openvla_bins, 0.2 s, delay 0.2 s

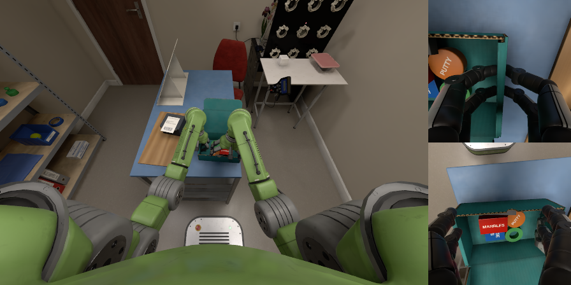R 56 53 713, -13 50 85, -99 -13 -7, 126, tips 18 -72 146, 18 71 147, -18 71 147, -18 -71 147. L -77 28 812, 1 52 85, -100 -6 4, 2, tips 19 10 143, 18 -8 141, -18 -8 142, -18 10 143. Base. Head 0 57. Camera 1574, 0 -54 -84

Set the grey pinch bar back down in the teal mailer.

128 128 128 127 128 129 255 128 128 128 128 128 128 128 128 128 128 128 128 128 128 128 128 128 128 0 128 128 128 128 128 128 128 128 128 128 128 128 128 128 128 128 128
